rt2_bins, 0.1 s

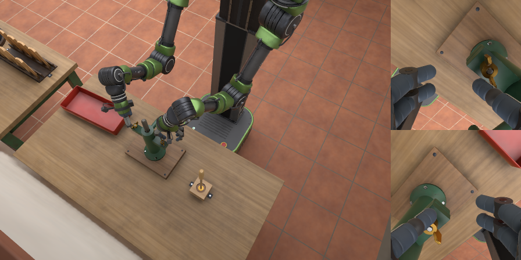R 608 -174 1058, -1 0 -100, -64 -77 0, 44, tips 0 -31 145, 12 30 146, -12 30 146. L 580 33 1059, 0 0 -100, 57 -82 0, 40, tips 0 27 144, 12 -30 146, -12 -30 146. Base. Camera 930 396 2101, -37 -25 -89, -54 84 -1

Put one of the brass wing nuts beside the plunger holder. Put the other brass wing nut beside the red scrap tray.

0 126 135 128 128 128 128 164 128 128 128 128 128 128 128 128 128 134 127 128 128 128 128 166 128 129 128 128 128 128 128 128 128 128 128 128
